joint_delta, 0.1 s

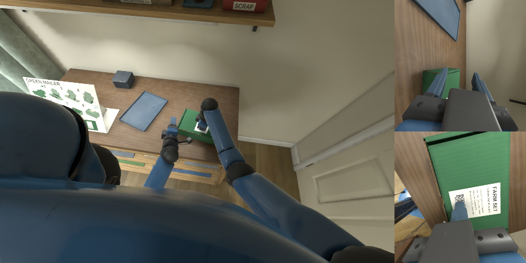R joints -37 32 66 5 -91 -53, 519 145 89, 3 14 -99, 100 1 4, 0. L joints -3 -28 123 -43 -39 121, 449 291 157, 84 38 -38, 45 -12 88, 60. Torso joints 765. Base. Camera 90 21 834, 47 17 -87, 33 -94 0

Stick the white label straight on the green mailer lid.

R501501486503512498500 L502503499505500495500 B500500500
